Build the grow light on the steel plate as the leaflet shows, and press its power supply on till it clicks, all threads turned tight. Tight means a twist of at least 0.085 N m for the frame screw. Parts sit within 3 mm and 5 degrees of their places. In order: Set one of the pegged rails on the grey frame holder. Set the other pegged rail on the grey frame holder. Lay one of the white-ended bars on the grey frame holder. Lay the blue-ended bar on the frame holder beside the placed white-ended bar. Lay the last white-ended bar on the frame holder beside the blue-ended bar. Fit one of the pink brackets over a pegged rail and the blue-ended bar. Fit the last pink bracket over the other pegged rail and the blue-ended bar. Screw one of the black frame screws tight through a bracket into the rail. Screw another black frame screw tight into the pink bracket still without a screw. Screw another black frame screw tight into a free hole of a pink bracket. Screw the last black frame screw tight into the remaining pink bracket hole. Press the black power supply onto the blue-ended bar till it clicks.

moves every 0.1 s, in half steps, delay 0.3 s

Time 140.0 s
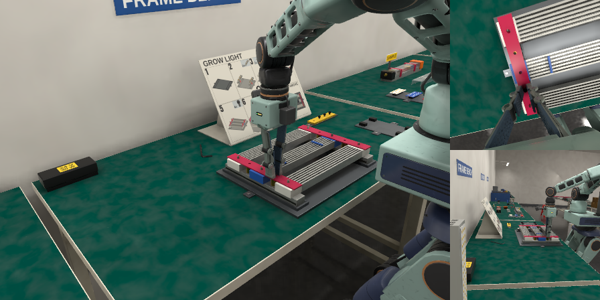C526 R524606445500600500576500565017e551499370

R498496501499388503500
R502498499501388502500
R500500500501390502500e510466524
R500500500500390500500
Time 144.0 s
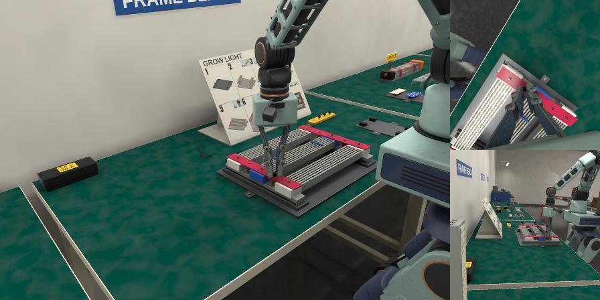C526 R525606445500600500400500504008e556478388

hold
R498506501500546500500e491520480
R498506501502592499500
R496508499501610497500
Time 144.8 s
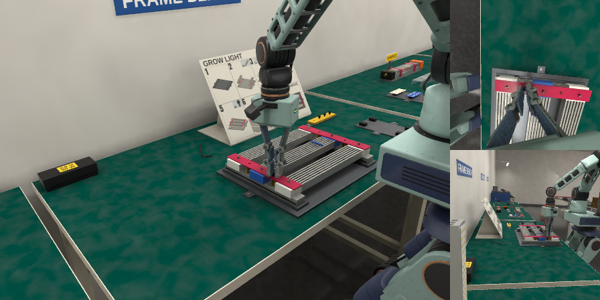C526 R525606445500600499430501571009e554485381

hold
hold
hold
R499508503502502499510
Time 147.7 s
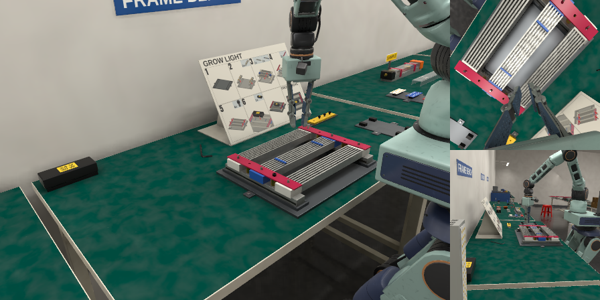C526 R552596507500600499403500477021e554475440

R544500597501430502500
R545500599501430502500
R545500601503430501500e534528577
R544500597503430501500e534530573
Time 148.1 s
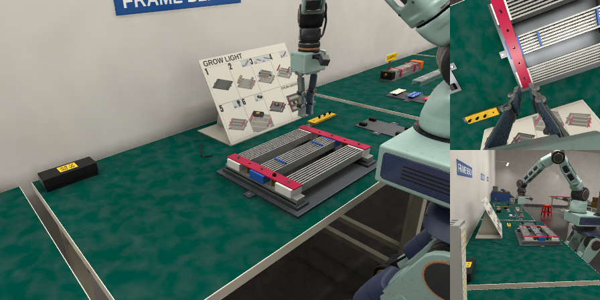C526 R561596529500600499428500430021e560478459

R544502597503428503500e541534575
R545508599503430503500
R538524586503440501500
R530546568503452501500
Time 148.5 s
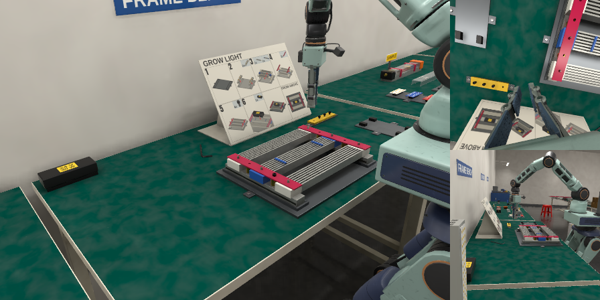C526 R571596551500600499474499403021e568485477

R517552541503470501500
R508542518503486501500
R502526506
hold
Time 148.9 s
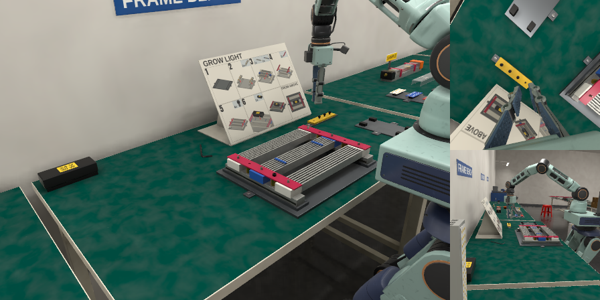C526 R579603568500600499516499401021e575496490

R500502500502500499500
hold
hold
R504506501
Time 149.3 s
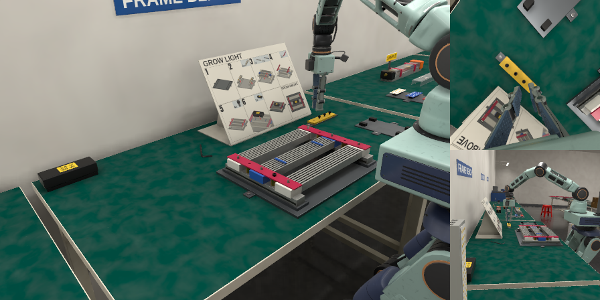C526 R580608569500600500519500402021e576498492

R509514501
R513524500
R513528502
R509524501
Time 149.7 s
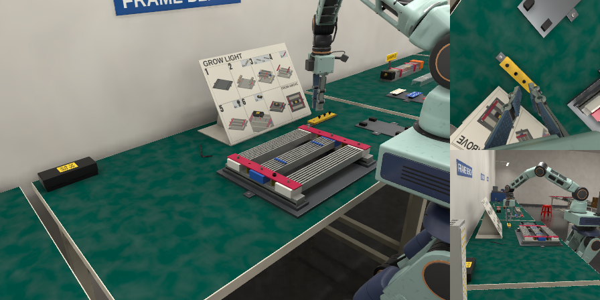C526 R580609569500600500519500402021e576498492

R503518501
R500512500
R500510500
hold
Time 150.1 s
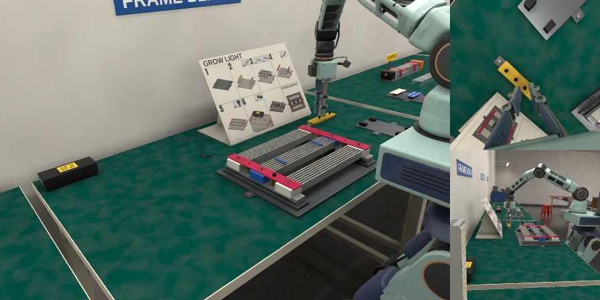C526 R582614570500600500519500402021e577501494

hold
R500500500500502500479
hold
R500500500500500500500
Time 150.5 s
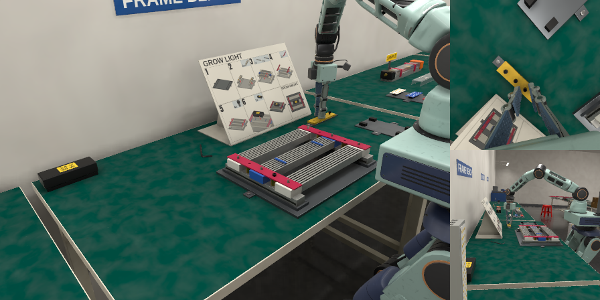C526 R582616570500600500519500402021e577501494

hold
hold
hold
hold
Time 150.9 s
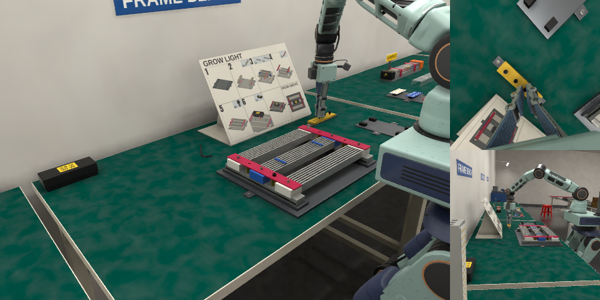C526 R582616570500600500519500402008e577501494

hold
R500494500
R499482498
R499458498e495478485
R499434496500496500500e497466478
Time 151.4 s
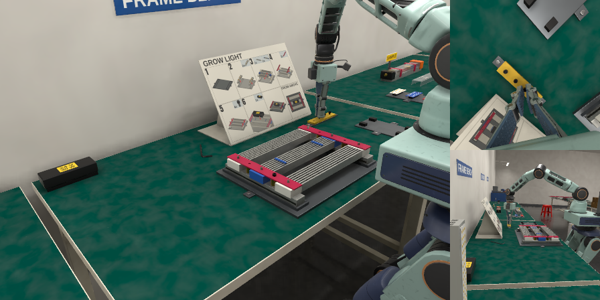C526 R582616570500600500519500402008e577501494

R493416479500486500500e499446465
R488416456500474500500e499430450
R480438431500460500500
R474466412498448501500
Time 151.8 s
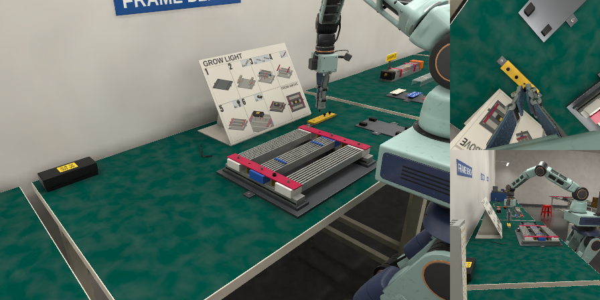C526 R582600566500600501526501403008e576493489

R472488400497440499500
R471496396499438498500
R470500394500440500500
R471500396498440501500e512454439
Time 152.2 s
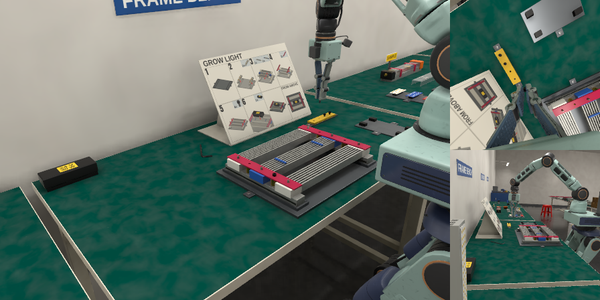C526 R576594547500600501561501421008e577477475

R473500397498440501500e513460443
R472504402497442499500
R476518413497448499500
R478534427498456501500
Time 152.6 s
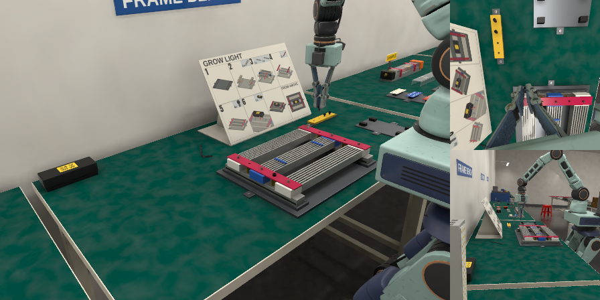C526 R570594524500600501590501456008e580466461

R488536456498474501500
R496530480498490501500
R500518494
R500506500
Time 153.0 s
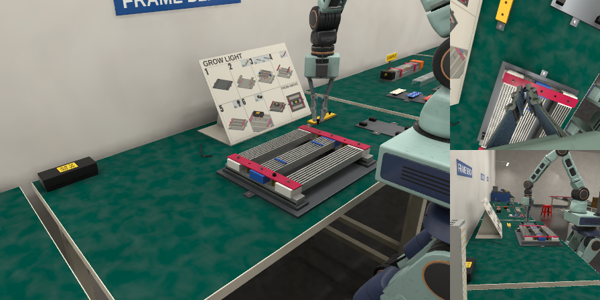C526 R566599511500600500598500481008e582463456

hold
hold
R506492504502500499500
R513486506
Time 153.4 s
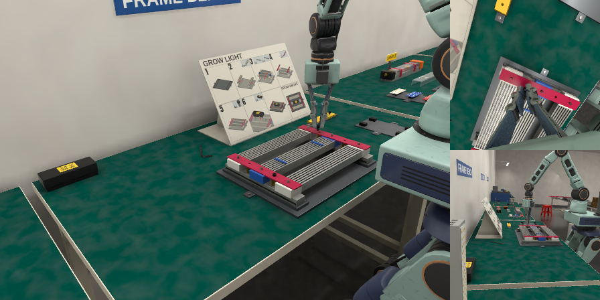C526 R566602510500600500598500483008e581464457

R510496505
R505508503
R500508500
hold
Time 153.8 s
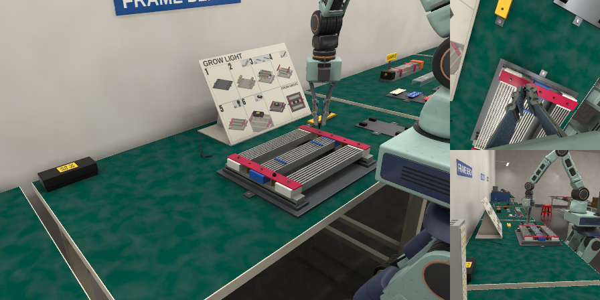C526 R568600511500600500598500483008e582463457

R500500500
hold
hold
hold
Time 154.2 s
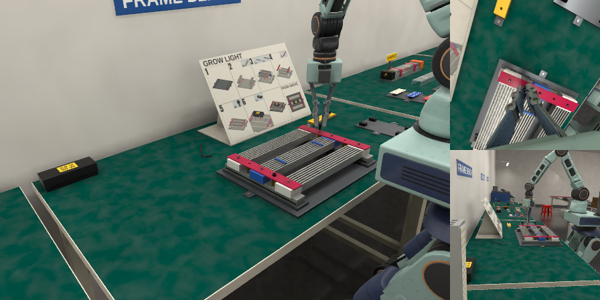C526 R568601512500600500598500483008e582463457

R499504498
R501506497
R502508499
R500510500e508502512
R500512500e509504514
R500512500e501504510
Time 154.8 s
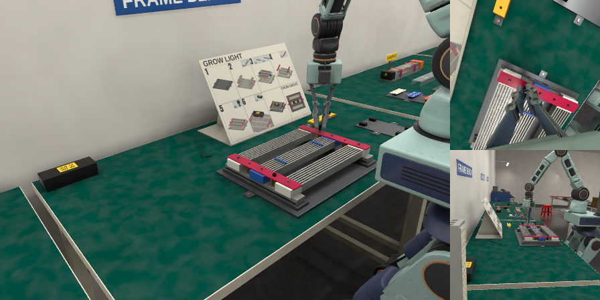C526 R568603511500600500598500483008e582464458

R499510498e497504505
R500506500e497502503
Re499502503
hold
